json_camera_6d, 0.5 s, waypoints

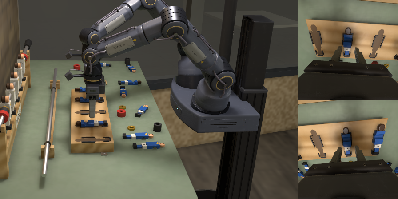R -255 -49 1876, -6 92 38, -17 -38 91, 42. L -216 45 1658, -7 92 38, -13 -38 91, 42. Base. Camera 779, 6 -92 -38
{"right": {"position": [-0.255, -0.049, 1.876], "rotation": [-0.985, 0.012, -0.174, -0.166, -0.384, 0.908], "gripper": 0.042}, "left": {"position": [-0.216, 0.045, 1.658], "rotation": [-0.989, -0.010, -0.147, -0.132, -0.385, 0.913], "gripper": 0.042}, "base": [0.000, 0.000, 0.000]}

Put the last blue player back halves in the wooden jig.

{"right": {"position": [-0.256, -0.108, 1.973], "rotation": [-0.988, 0.004, -0.154, -0.144, -0.385, 0.912], "gripper": 0.050}, "left": {"position": [-0.193, -0.011, 1.751], "rotation": [-0.909, -0.215, 0.356, 0.410, -0.320, 0.854], "gripper": 0.050}, "base": [0.000, 0.000, 0.000]}
